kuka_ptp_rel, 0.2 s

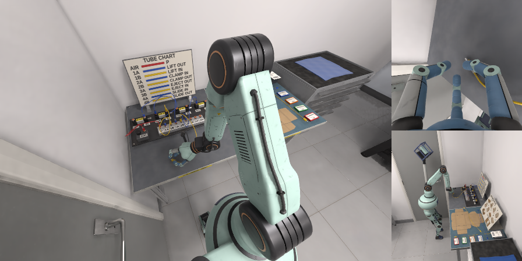R joints -3 36 139 111 47 2, 365 191 60, 24 70 -67, -22 -63 -74, 28, tips 0 -22 147, 19 11 146, -19 11 147. Torso joints 315. Base. Head -20 53. Camera 38 185 709, 56 -21 -80, -34 -94 0

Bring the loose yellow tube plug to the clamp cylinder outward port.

PTP_REL {A1 -1.85, A2 2.31, A3 2.13, A4 11.97, A5 2.29, A6 -5.29}
